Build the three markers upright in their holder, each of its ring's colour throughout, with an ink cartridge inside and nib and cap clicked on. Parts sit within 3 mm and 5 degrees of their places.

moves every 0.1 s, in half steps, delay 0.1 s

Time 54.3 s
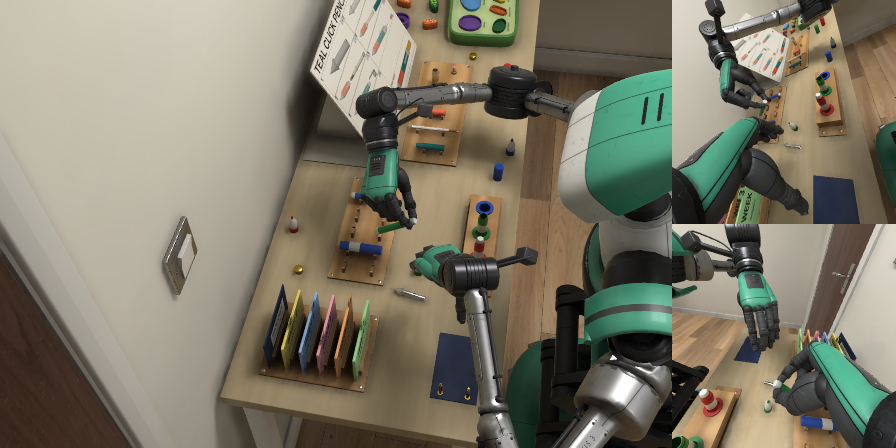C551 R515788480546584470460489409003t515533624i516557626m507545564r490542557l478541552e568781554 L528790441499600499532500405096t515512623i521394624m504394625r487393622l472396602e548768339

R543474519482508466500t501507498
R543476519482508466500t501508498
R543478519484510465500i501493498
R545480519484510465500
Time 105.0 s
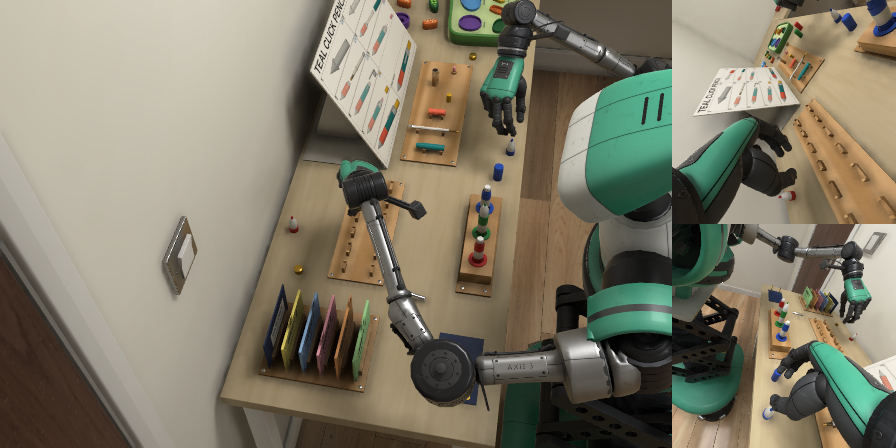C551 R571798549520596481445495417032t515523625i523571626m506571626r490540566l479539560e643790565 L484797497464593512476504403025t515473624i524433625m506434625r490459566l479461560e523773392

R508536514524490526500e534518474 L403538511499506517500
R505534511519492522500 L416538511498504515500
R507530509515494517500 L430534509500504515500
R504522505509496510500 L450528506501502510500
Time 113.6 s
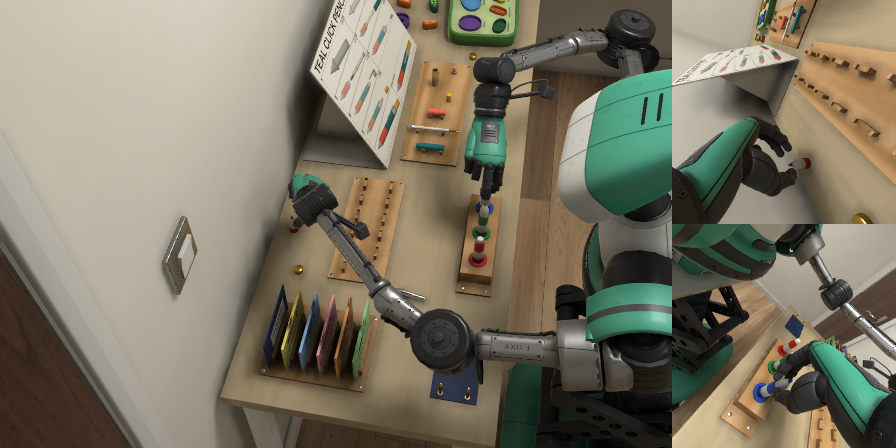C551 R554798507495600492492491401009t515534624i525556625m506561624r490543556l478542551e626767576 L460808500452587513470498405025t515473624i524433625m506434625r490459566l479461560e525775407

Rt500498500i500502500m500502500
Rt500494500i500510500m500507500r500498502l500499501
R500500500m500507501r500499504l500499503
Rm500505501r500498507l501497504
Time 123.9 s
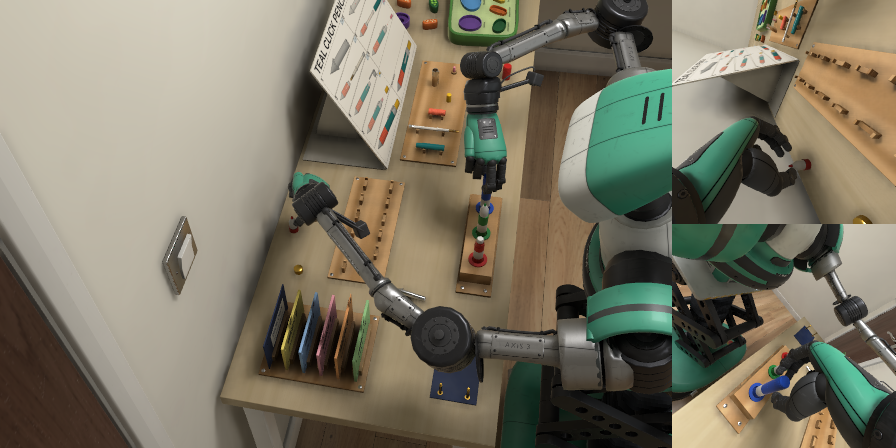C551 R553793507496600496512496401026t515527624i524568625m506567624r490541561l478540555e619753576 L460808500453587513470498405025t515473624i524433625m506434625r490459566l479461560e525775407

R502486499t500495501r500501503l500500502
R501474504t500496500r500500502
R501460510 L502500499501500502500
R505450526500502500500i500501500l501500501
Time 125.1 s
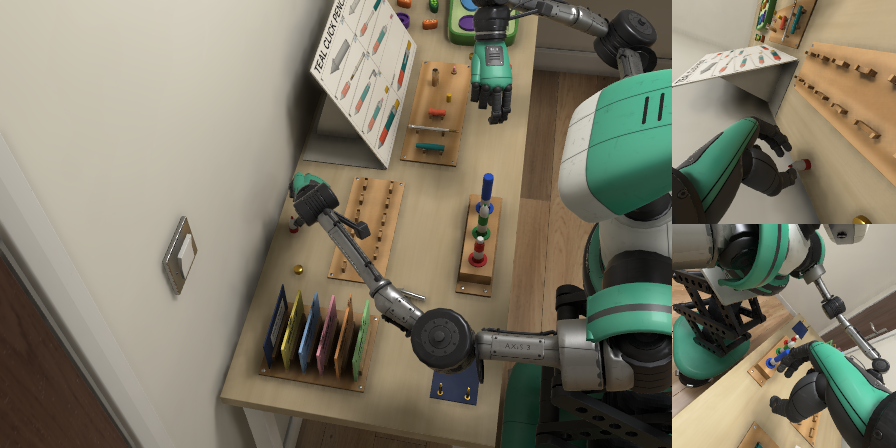C551 R558776541496600496505496400036t515521624i524572625m507572625r490541566l479539559e626767576 L460809500452587513470498405025t515473624i524433625m506434625r490459566l479461560e525775407

R519516617503506497500e512518497
R515520606503504497500e518492499
R513522592503504497500e523474500
R510522580504504499500e521468500
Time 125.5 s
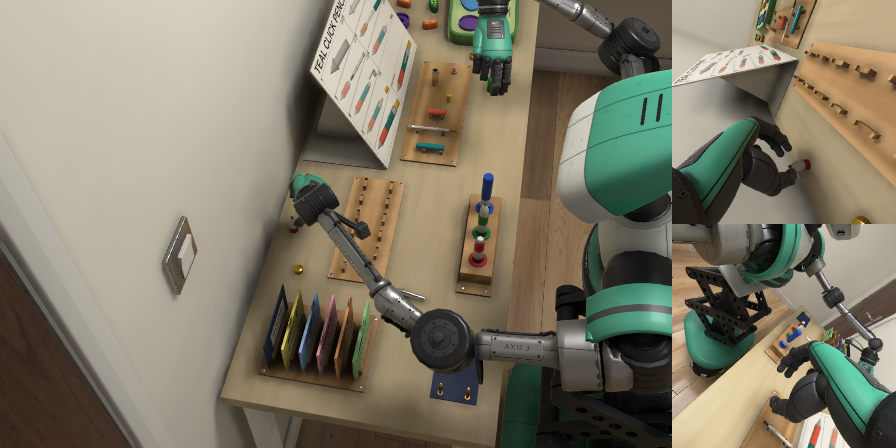C551 R561780563498600497501497400036t515521624i524572625m507572625r490541566l479539559e629771575 L460809500452587513470498405025t515473624i524433625m506434625r490459566l479461560e524776407

R513528582504504499500e516468500
R514538587503506497500e510470499 Le503496503
R514546594503506497500e503478503
R513558596503506497500e493490504
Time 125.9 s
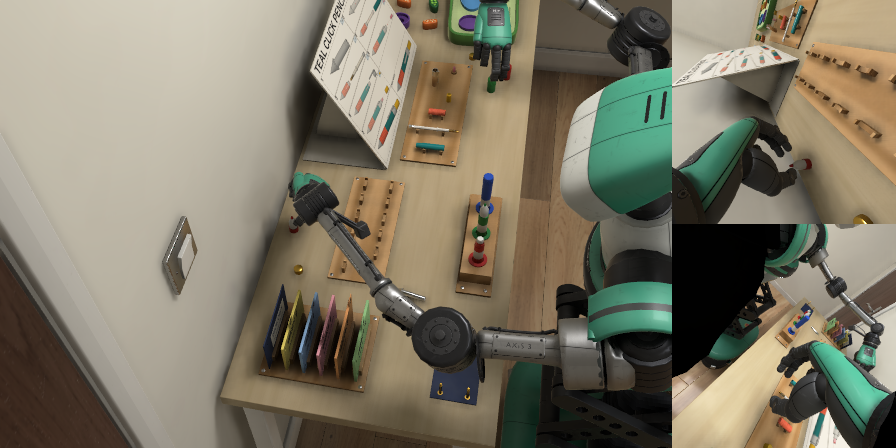C551 R564786580499600498497498400036t515521624i524572625m507572625r490541566l479539559e632765575 L460808500452587513470498404025t515473624i524433625m506434625r490459566l479461560e525774407

R510564593502506499500
R511572584502506499500
R511570568504504499500
R508564550504504499500
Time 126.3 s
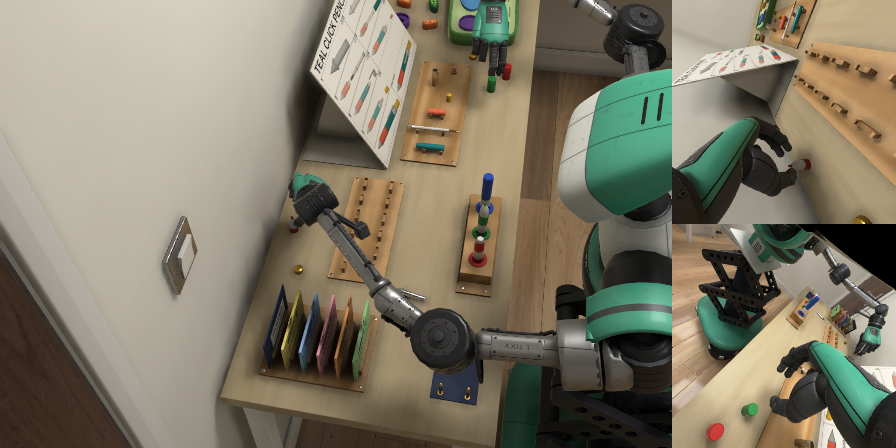C551 R566799598499600498493498400036t515521624i524572625m507572625r490541566l479539559e630763575 L460809500452587513470498405025t515473624i524433625m506434625r490459566l479461560e525775407

R505550532
R502534516
R502518506
hold
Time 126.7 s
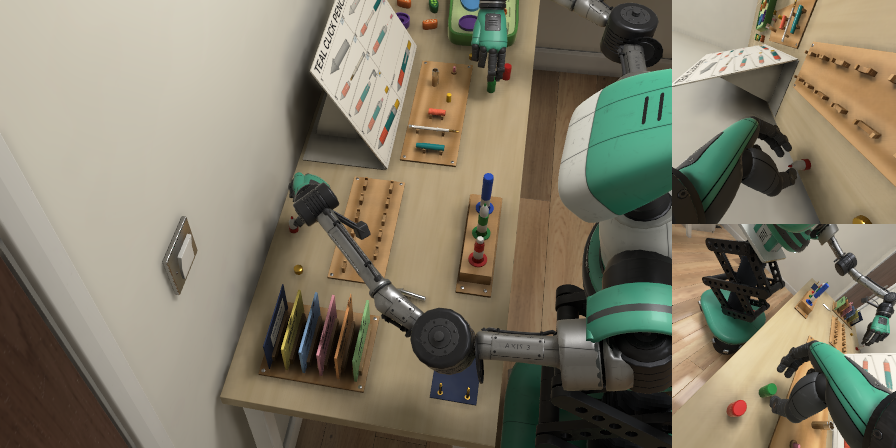C551 R567808604500600499491499400036t515521624i524572625m507572625r490541566l479539559e627763576 L460809500452587513470498404025t515473624i524433625m506434625r490459566l479461560e525775407

hold
R500500500
hold
R500502500t500503500i500498500m500497500
R500514500t500505500i500495500m500495500
R499526502m500495500
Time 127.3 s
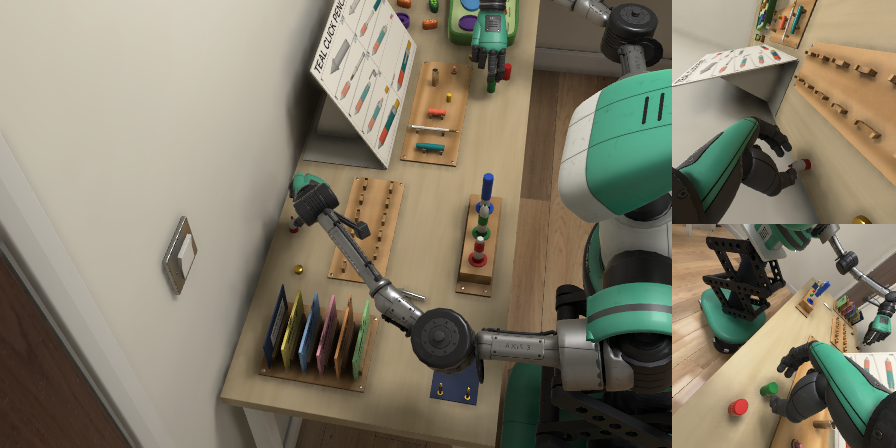C551 R567809604500600499491499400035t515522624i524572625m507571625r490541566l479539559e627763576 L460809500452587513470498404025t515473624i524433625m506434625r490459566l479461560e525775407

R501532502t500504500i500495500m500495500
R500530500t500504500i500495500m500495500
R500520500502500499500i500495500m500495500
R500510500t500504500i500495500m500495500
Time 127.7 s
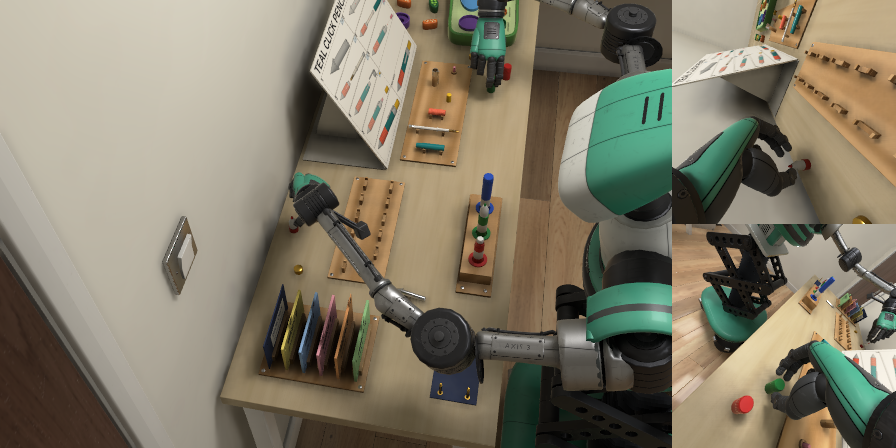C551 R567815604500600499491499400023t515527624i524566625m507565625r490541566l479539559e627764576 L460809500452587513470498405025t515473624i524433625m506434625r490459566l479461560e525775407

Rt500504500i500495500m500495500
Rt500504500i500495500m500495500
Rt500499500i500495500m500494500
R500500500t500503499i499499499m500498499
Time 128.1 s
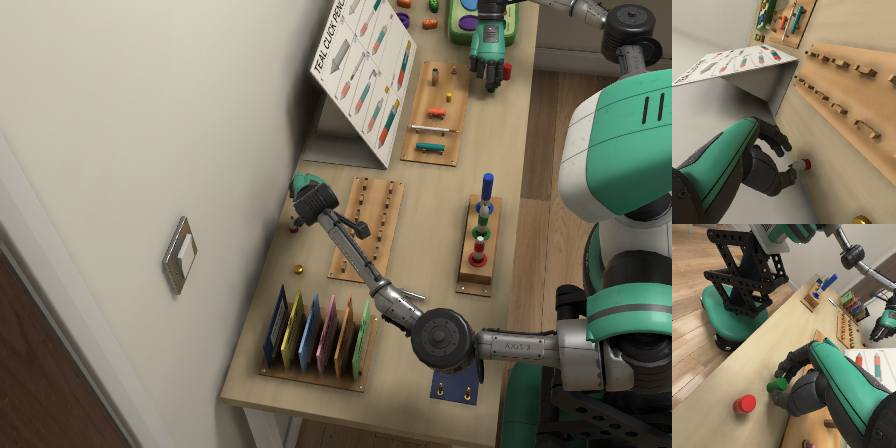C551 R567816604500600500491500400014t515530625i524560626m507560626r490541566l479539559e627764576 L460809500452587513470498405025t515473624i524433625m506434625r490459566l479461560e525775407

Rt501512496i499497498m499496497r500500498l500500498
Rt502520494i498495498m499495496r500500497l501500497
Rt502520493i498492497m499493496
Rt502517494m500492496r500500497l501501497
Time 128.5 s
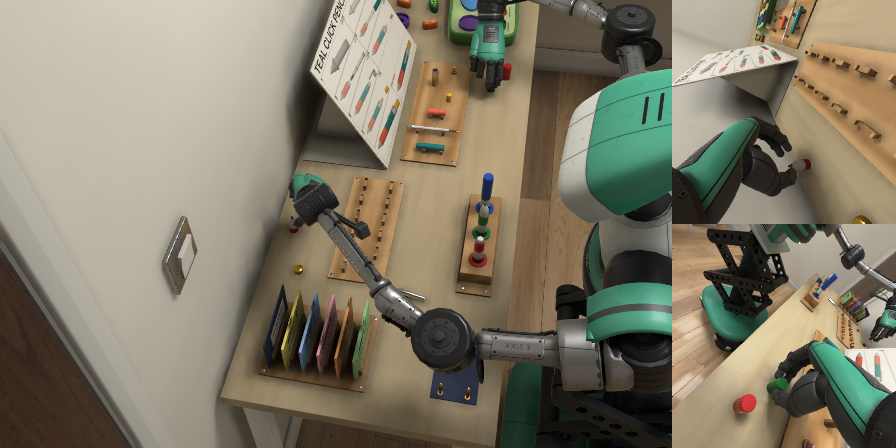C551 R567816604500600500491500400012t515532624i524560625m506559625r490541564l479539558e627764576 L460809500452587513470498404025t515473624i524433625m506434625r490459566l479461560e525775407

Rt501516495i499490497m500491496r500500497
Rl500500498
Rr500500497l500500498
R502496499
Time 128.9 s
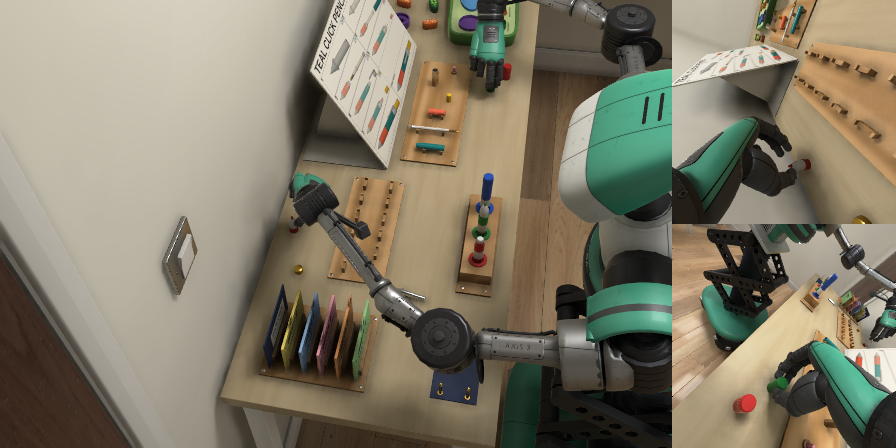C551 R567816604500600500491500400011t515533624i524559625m506559625r490540561l479540555e627764576 L460809500452587513470498404025t515473624i524433625m506434625r490459566l479461560e525775407

R502488499i498492497r500500497l500501498
R501474496
R499458488
R495444474t502517494r499501499l500501499
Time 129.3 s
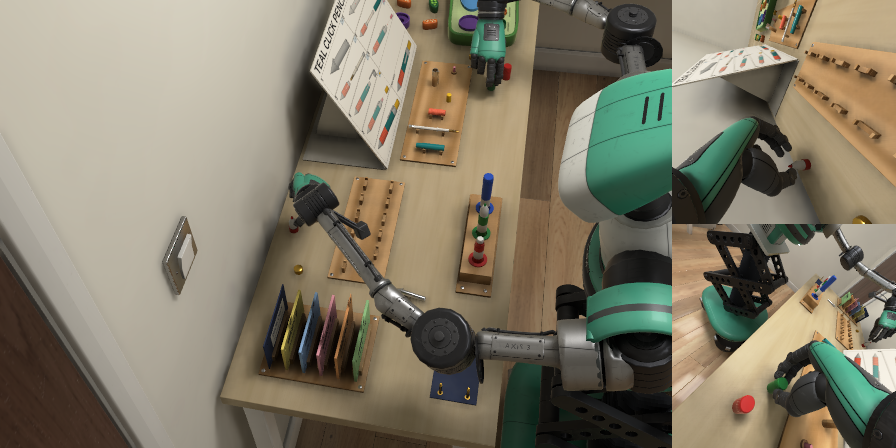C551 R567814604500600500491500400011t514533624i524559625m506558625r491540558l479540553e627764576 L460809500452587513470498404025t515473624i524433625m506434625r490459566l479461560e525775407

R492432458498500499500
R491426438
R489428418r500501499l500501499
R485434404498500501500
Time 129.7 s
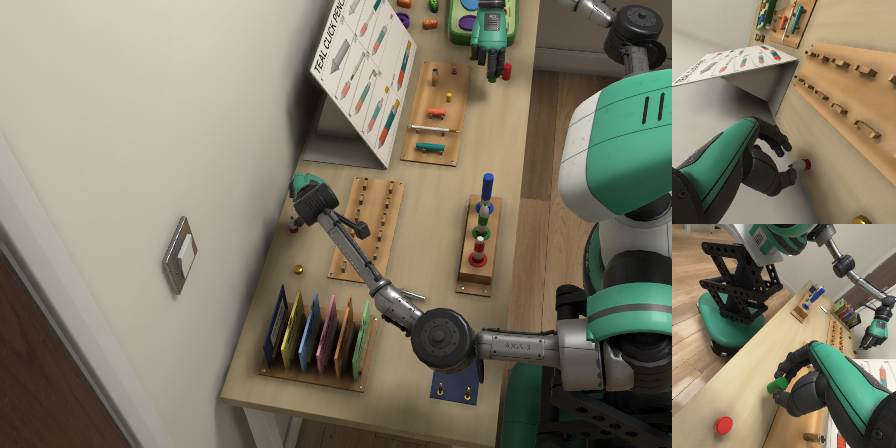C551 R566801596501600500491500400011t514533624i524559625m506558625r490541557l478541552e630764575 L460809500452587513470498404025t515473624i524433625m506434625r490459566l479461560e525775407

R486440398
R485446394496500499500t503517495r500502499
R484452390
R481456387
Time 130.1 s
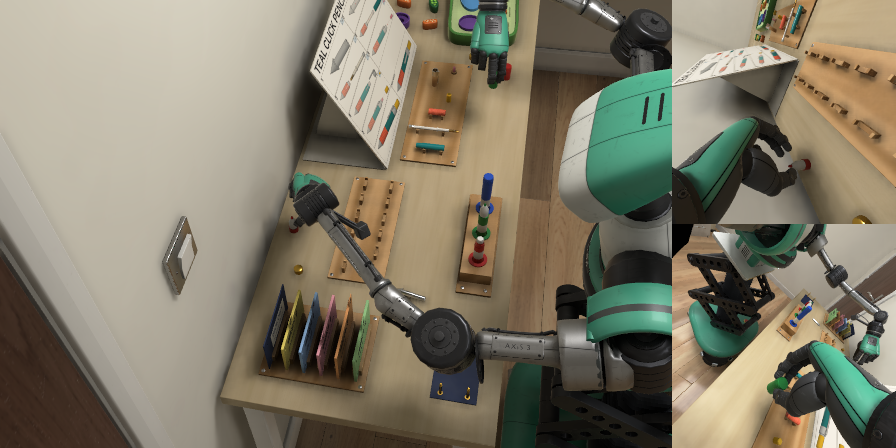C551 R563789576501600499492499400011t515533624i524559625m506558625r490542556l478542551e634766574 L460809500452587513470498404025t515473624i524433625m506434625r490459566l479461560e525775407

R482462385
R482466385496500499500
R482472385
R481476383
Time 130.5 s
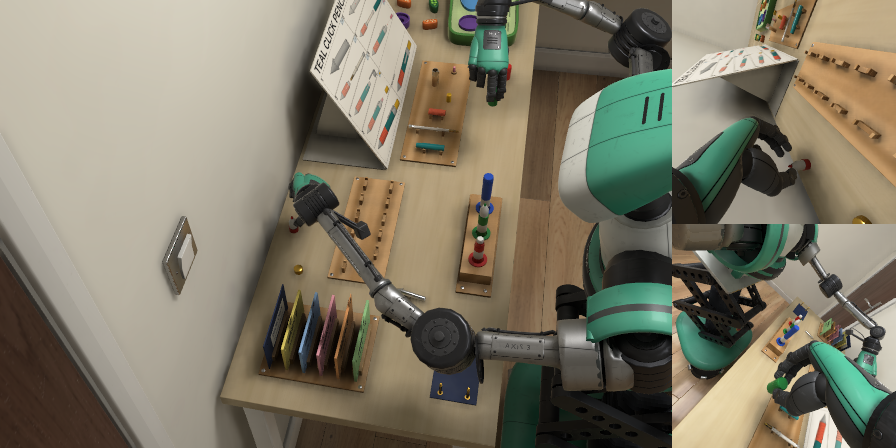C551 R559781554501600499492499400011t515533624i524559625m506558625r490543556l478542551e633766574 L460809500452587513470498404025t515473624i524433625m506434625r490459566l479461560e525775407

R481480381496500501500
R480484379
R482486378496500499500
R482492378496500499500
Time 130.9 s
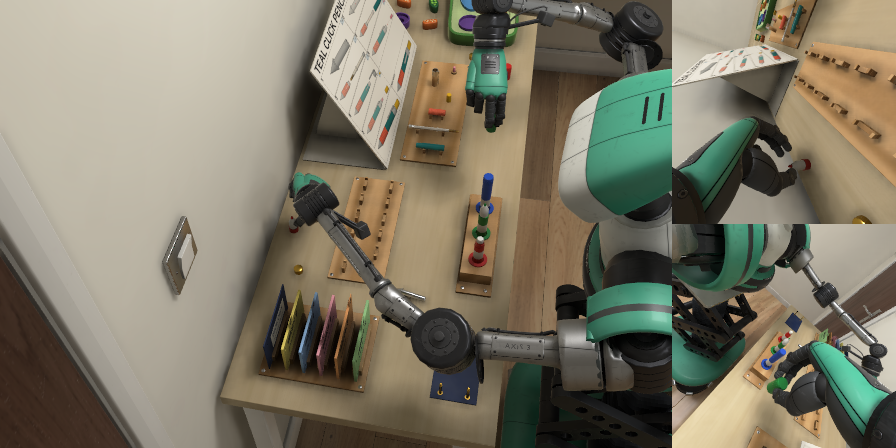C551 R556777530501600498492498400011t515533624i524559625m506558625r490543556l478542551e627762576 L460809500452587513470498404025t515473624i524433625m506434625r490459566l479461560e525775407

R480498379
R480504385496500501500e444462501
R482512393e441470498
R485520411496500501500e451478497
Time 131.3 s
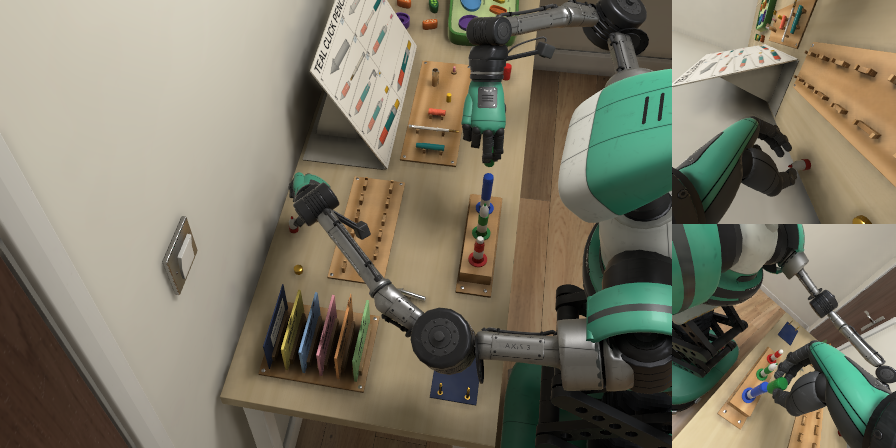C551 R552776506502600497492497400011t515533624i524559625m506558625r490543556l478542551e617753576 L460809500452587513470498404025t515473624i524433625m506434625r490459566l479461560e525775407

R490522434
R493520460496502501500t502517494m499492497
R496518480
R498512494
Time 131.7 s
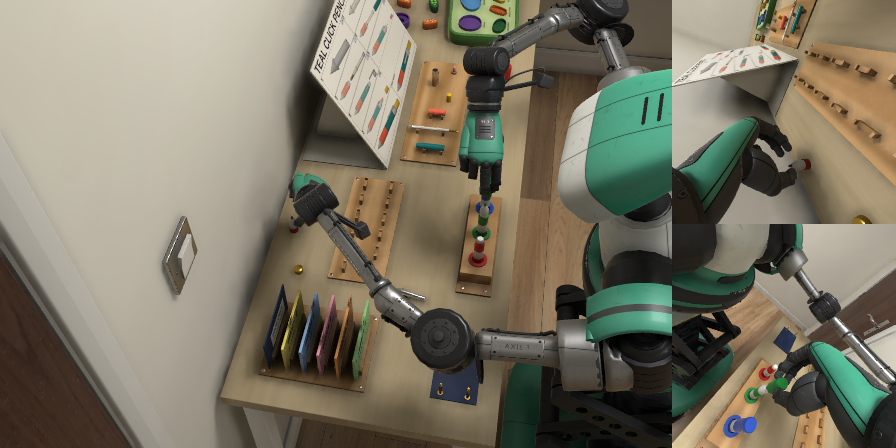C551 R550780492502600496491496400011t515533624i524559625m506558625r490543556l478542551e608749575 L460809500452587513470498404025t515473624i524433625m506434625r490459566l479461560e525775407

hold
hold
hold
R499506498501498502500
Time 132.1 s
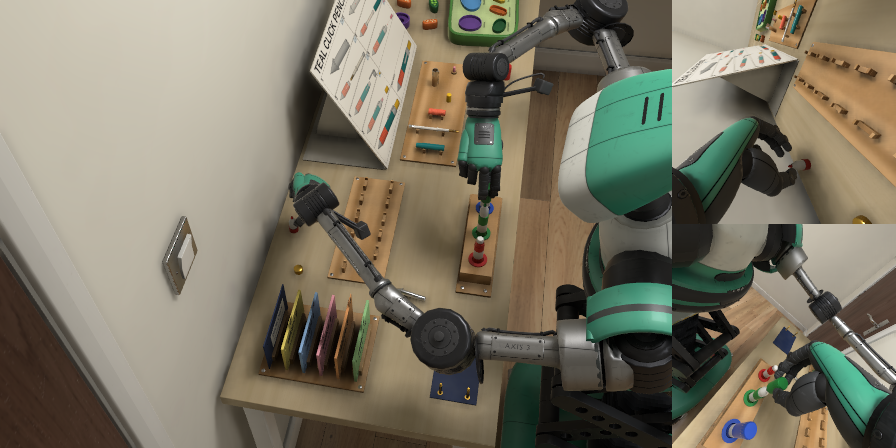C551 R550782492502600495491495401011t515533624i524559625m506558625r490543556l478542551e608750575 L460809500452587513470498404025t515473624i524433625m506434625r490459566l479461560e525775407

R499514498501498504500
R501524498501500504500
R502530499499500504500
R500534500
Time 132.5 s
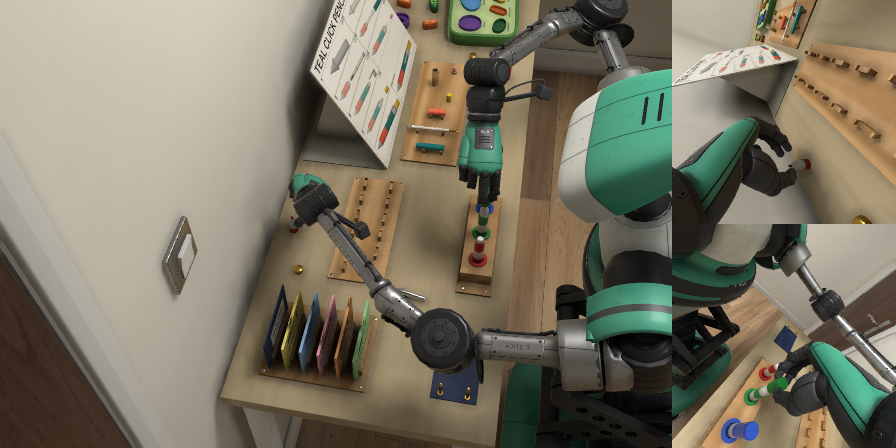C551 R550785491500600495491495400011t515533624i524559625m506558625r490543556l478542551e609750575 L460809500452587513470498404025t515473624i524433625m506434625r490459566l479461560e525775407

R500532500
R500526500
R500516500
R500508500
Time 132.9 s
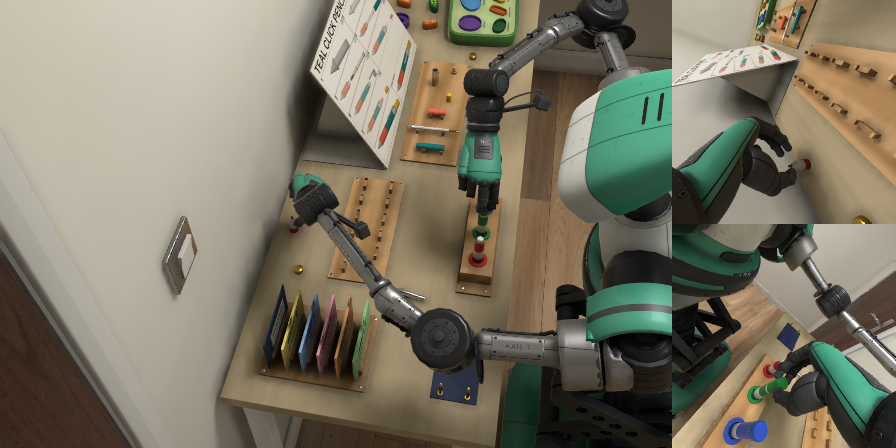C551 R550791491499600495492494400011t515533624i524559625m506558625r490543556l478542551e610752575 L460809500452587513470498404025t515473624i524433625m506434625r490459566l479461560e525775407

hold
hold
hold
R502502499t502522491i497487495m500489495
R502508499t502524491
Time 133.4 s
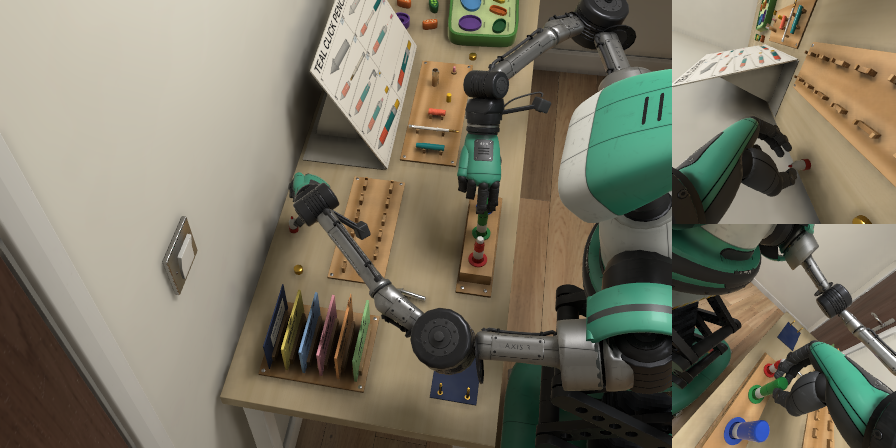C551 R550792491499600495492494400011t515533624i524559625m506558625r490543556l478542551e610753575 L460809500452587513470498404025t515473624i524433625m506434625r490459566l479461560e525775407

R500514500t502525490i497485494m500487494
R500516500
R500516500
R500516500
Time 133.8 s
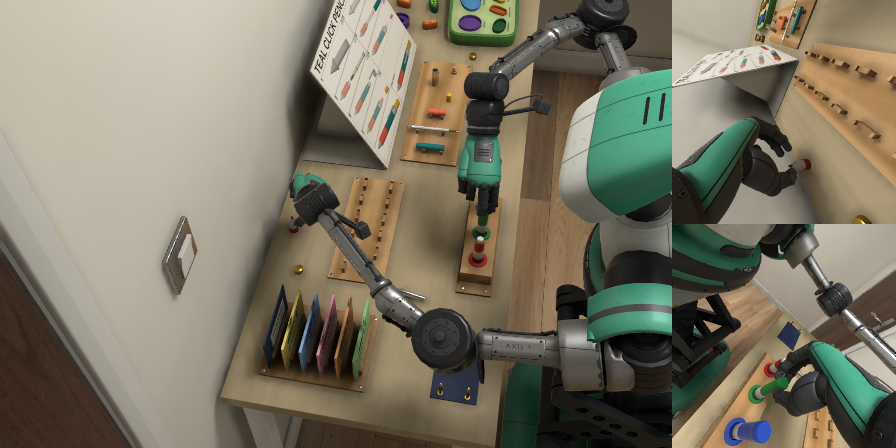C551 R550793491498600494492494401010t515533624i524559625m507558625r490543556l478542551e610753575 L460809500452587513470498404025t515473624i524433625m506434625r490459566l479461560e525775407

hold
R501516502
R502518501t503526490i497487496
hold
hold
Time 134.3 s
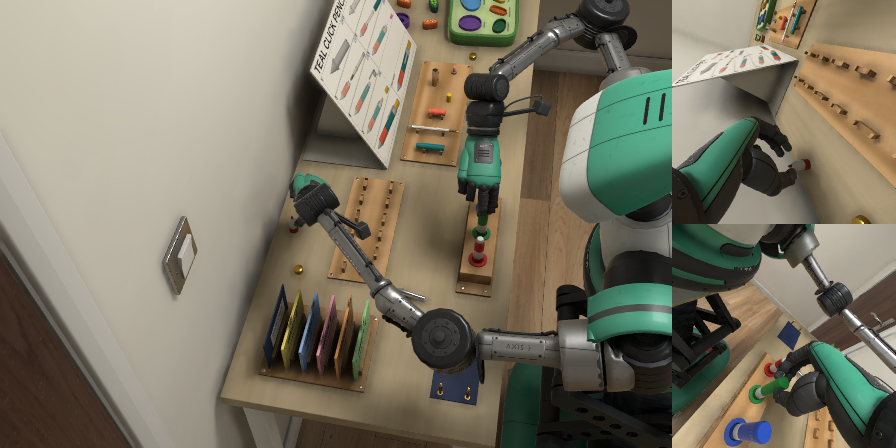C551 R550793491498600494492494401010t515533624i524558625m507558625r490543556l478542551e610753576 L460809500452587513470498404025t515473624i524433625m506434625r490459566l479461560e525775407

hold
R501506502t502513496i499493498m499493498
R501498502t501500500i500500499m500499500
Rt500499500i500501500m500501500
R500500500t500499500i500502500m500502500
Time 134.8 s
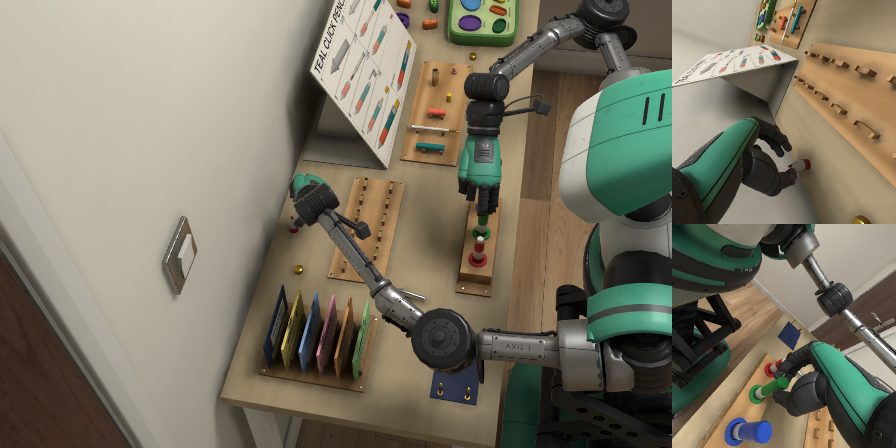C551 R550793491498600494492494401011t515532624i525559626m507559625r490543556l478542551e610753576 L460809500452587513470498405025t515473624i524433625m506434625r490459566l479461560e525775407

Rt500499499i500502500m500502499
Rt500498500i500503500m500503500
Rt500493500i499508500m500508500r500498504l500498503
Rt500495500i499506500r500499503l500499503
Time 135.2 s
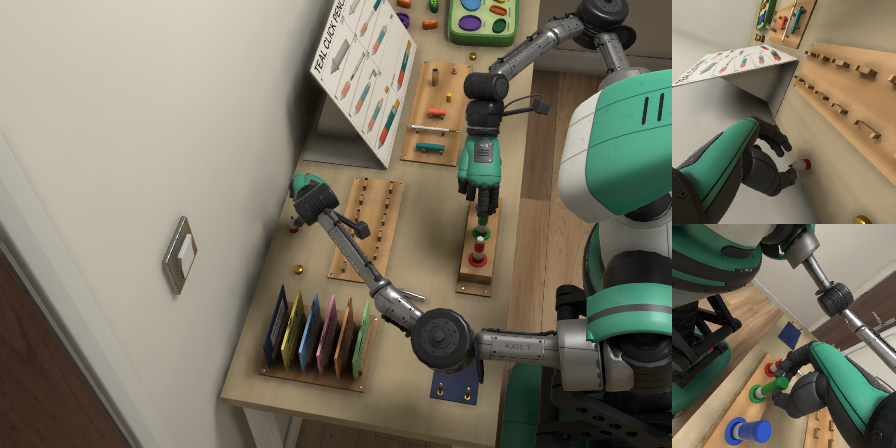C551 R550793491499600494492494400016t515530624i525562625m507561625r490543556l478542551e610753576 L460809500452587513470498405025t515473624i524433625m506434625r490459566l479461560e525775407

Rt500497500r500498507l501498506
Rr500499504l500500504 Lt500502500i500497500m500497500
R500494500r500500504 L500498500t500504500i500496500m500495500
R500486500r500500502l500500502 L500496500500502500500
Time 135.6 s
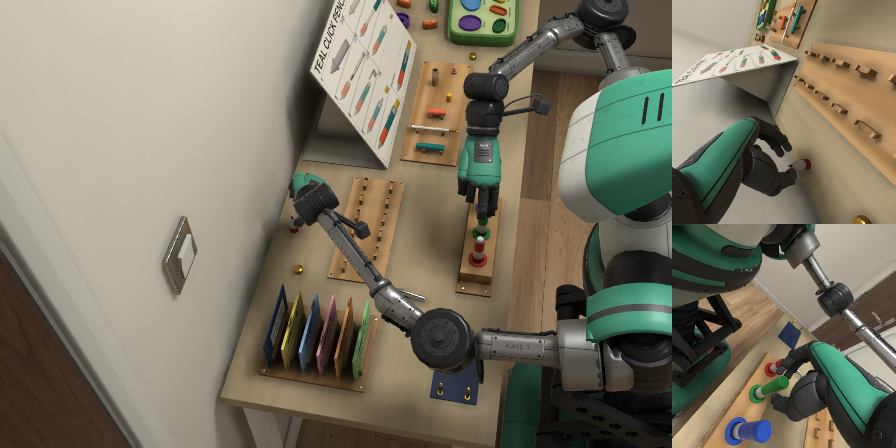C551 R550793491499600494492494400027t515525624i524568625m507568625r490541562l478540556e610753575 L460809500452587513470498404025t515474624i524433625m506434625r490459566l479461560e525775407

R503474510r500500502
R506468521r500500502
R511464545502500499500r500500502l501500501 L502500499
R517468566r500499501 L502502499
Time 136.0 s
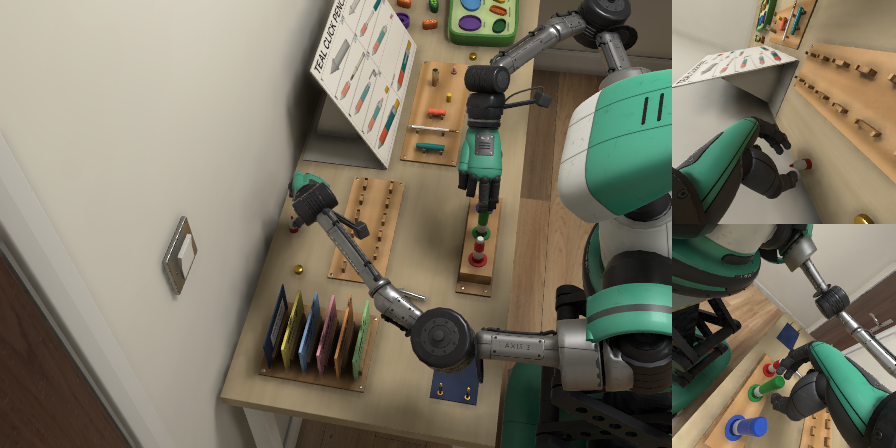C551 R550789493498600495492494400027t515525624i524568625m507568625r490541564l478540558e611753576 L460808500452587514470498405033t515477624i524429625m506429625r490459566l479461560e525775407

R521474590r500499501
R524484606l500499501
R526492615502500499500
R527498617504500499500
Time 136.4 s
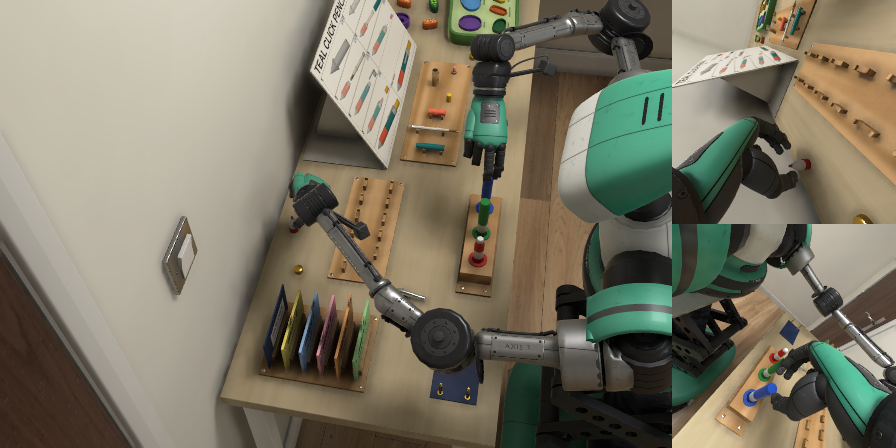C551 R554784510499600495492495400027t515525624i524568625m507568625r490540566l479540559e623759576 L460808500452587514470498405033t515477624i524429625m506429625r490459566l479461560e525775407

R527502617 L500500500
R527504617503500497500e545526491
R527508617
R526512615
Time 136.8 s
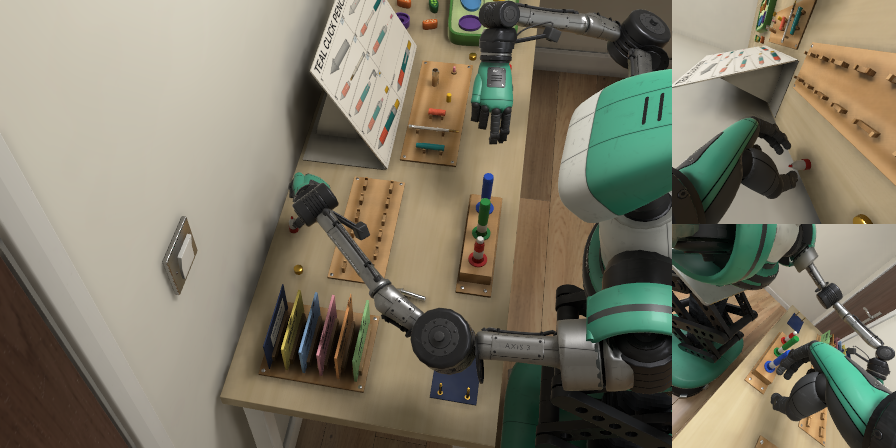C551 R559784533499600496492496400027t515525624i524568625m507568625r490540566l478539560e634767574 L460809500452587514470498405033t515477624i524429625m506429625r490459566l479461560e525775407

R524514616504500499500
R524516616
R526520615504500499500
R526524615e504500499
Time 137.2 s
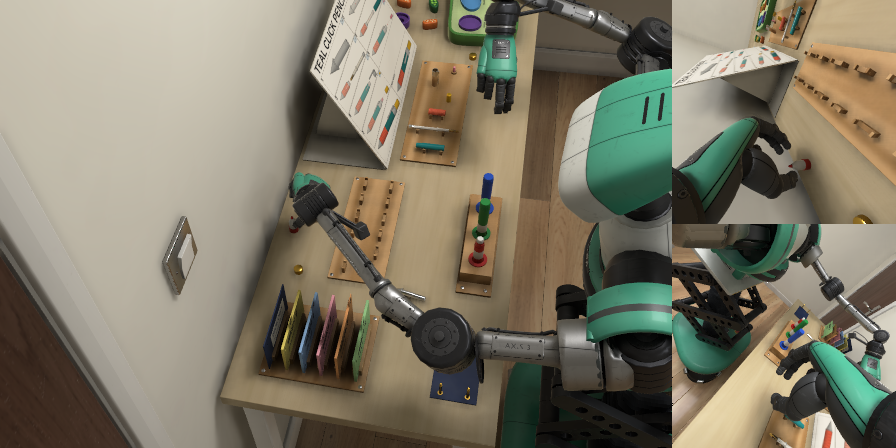C551 R564786556499600496491496400027t515525624i524568625m507568625r490540566l478539560e638770573 L460809500452587514470498405033t515477624i524429625m506429625r490459566l479461560e525775407

R526526613504500499500e497490503
R526530613e495484504
R525534611506500498500e491476507
R525538609e485464506 Le501500502
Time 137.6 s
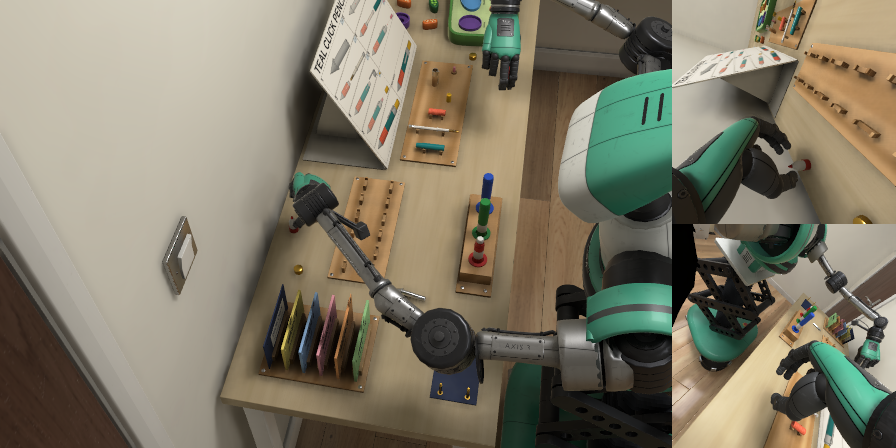C551 R569791579499600497491497400027t515525624i524568625m507568625r490540566l478539560e639770573 L460809500452587514470498405033t515477624i524429625m506429625r490459566l479461560e525775407

R524544607e478464510
R522550606e466472512
R518550595504500499500e460482513
R518550580
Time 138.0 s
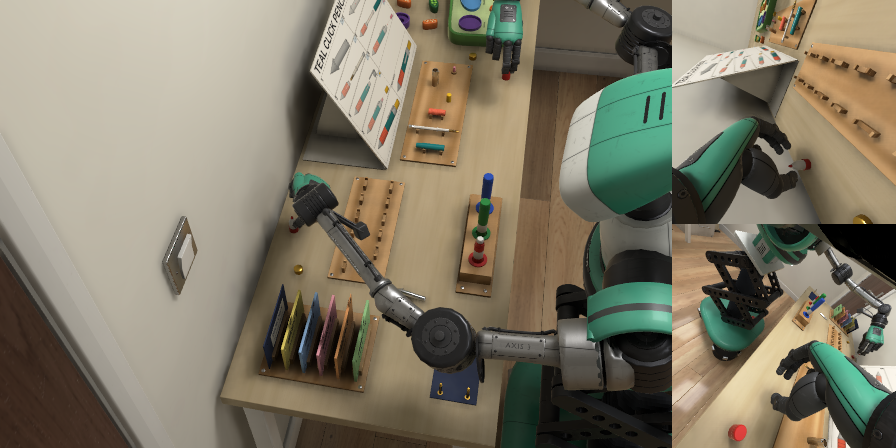C551 R574799600499600498491498400027t515525624i524568625m507568625r490540566l478539560e634763574 L460808500452587514470498405033t515477624i524429625m506429625r490459566l479461560e525775407

R514538558
R507526540
R504516520504498499500
hold
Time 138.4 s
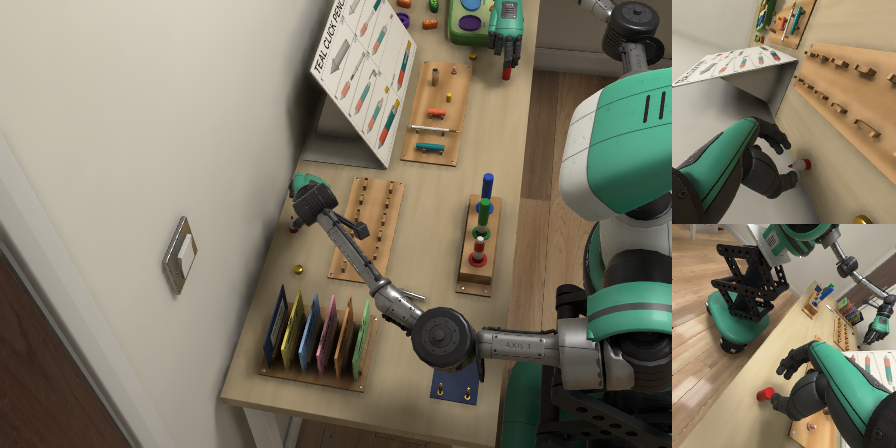C551 R577807613500600499491499400027t515525624i524568625m507568625r490540566l478539560e627762576 L460809500452587514470498405033t515477624i524429625m506429625r490459566l479461560e525775407

hold
hold
hold
L492516502t500499500m500501500
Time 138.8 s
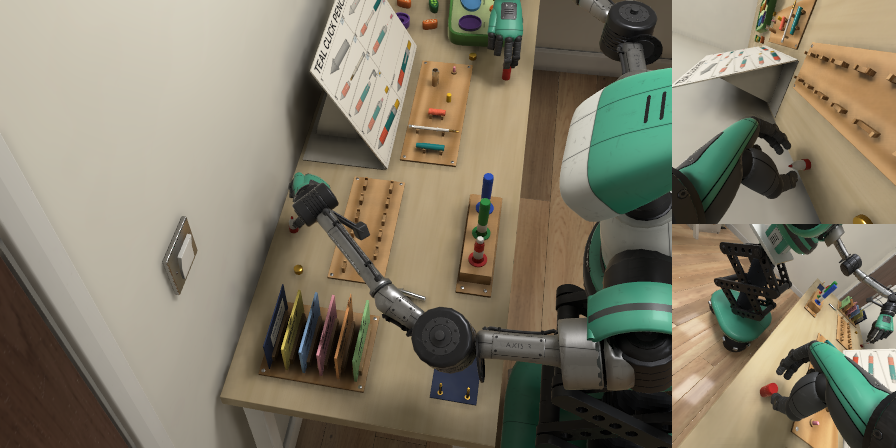C551 R577808614500600500492500400027t515525624i524568625m507568625r490540566l478539560e626762576 L460809500452587514470498405033t515477624i524429625m506429625r490459566l479461560e525775407

L483534505498498499500t500495500i500504500m500505500
L479542508
L481536507i500504500m500505500
L487524504t500497500i500504500m500505500
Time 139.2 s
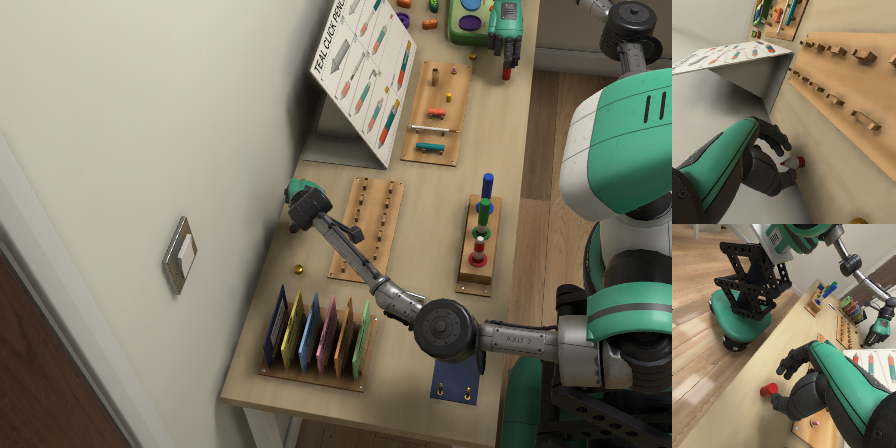C551 R577809614501600500492500400027t515525624i524568625m507568625r490540566l478539560e626762576 L457815501453587512470498405025t515473624i524433625m506433625r490459566l479461560e526776412

R500498500 L492514500t500497500i500504500m500505500
Li500504500m500505500
Lt500497500i500504500m500505500
Lt500497500i500504500m500505500
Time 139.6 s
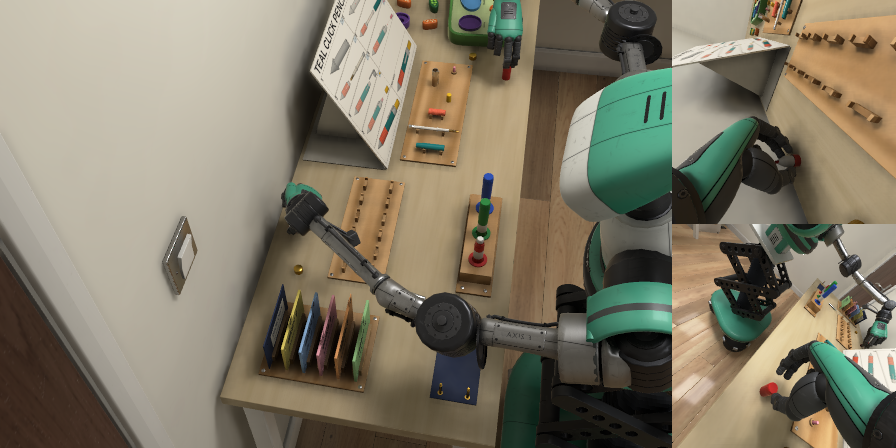C551 R577808614500600500492500400027t515525624i524568625m507568625r490540566l478539560e626762576 L455818502453587512470498405017t515470624i524437625m506439625r490459566l479461560e527776415

Lt500497500i500504500m500505500
Lt500501500i500504500m501500500
Li500504500m500499499
Li500504500
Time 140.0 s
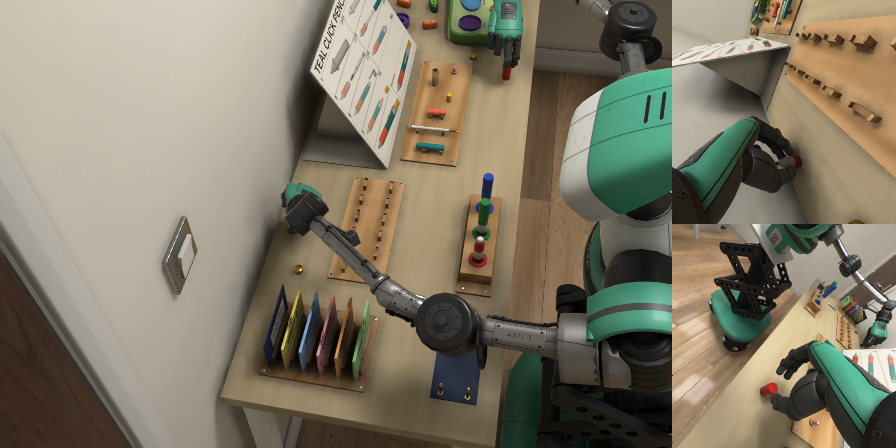C551 R577808614500600500492500400027t515525624i524568625m507568625r490540566l478539560e626762576 L455818502453587512470498405013t515470624i524442625m507442626r490459566l479461560e527776415

Li500505500
Lt500499500i499500500
Lt501493499i499501499m500502500l500500499
Lt501491498i499501499m500503499r500500497l500500497
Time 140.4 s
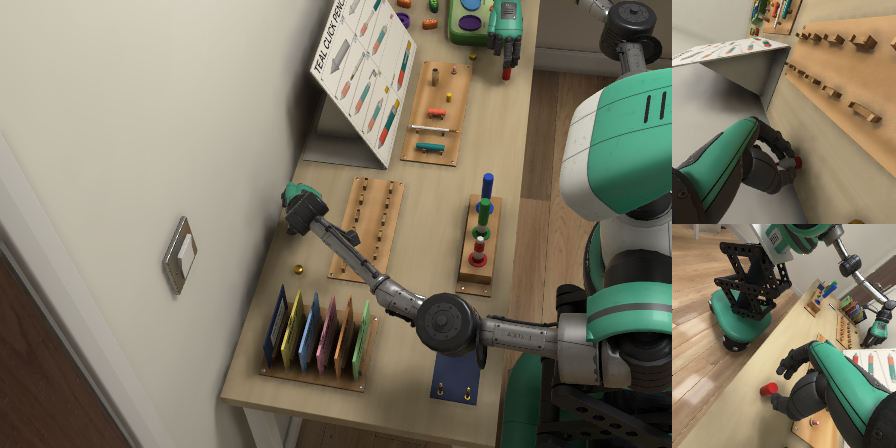C551 R577808614500600500492500400027t515525624i524568625m507568625r490540566l478539560e626762576 L455818502453587512470498405013t515471624i524445626m506441625r490459566l479461560e527776415

Li500503499
Lt501493498i499504498m500504498r500500497
Lt501492498i499505498r500500497l501499497
Lt501491498i499505498m500505498
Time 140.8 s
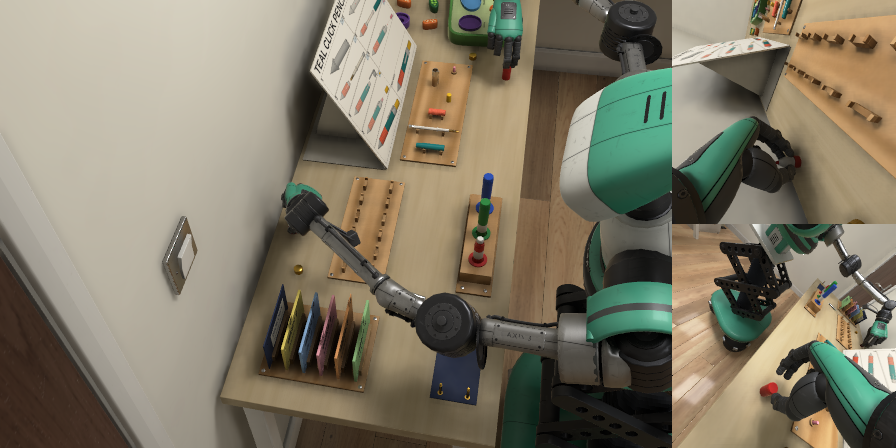C551 R577808614500600500492500400027t515525624i524568625m507568625r490540566l478539560e626762576 L455818502453587512470498405010t515468624i523444625m506442625r490460563l479461557e527776415

Lr500500497
Lt500490497r500500497l500500498
Ll500500498
L501498502m499505498r500499497l500500498
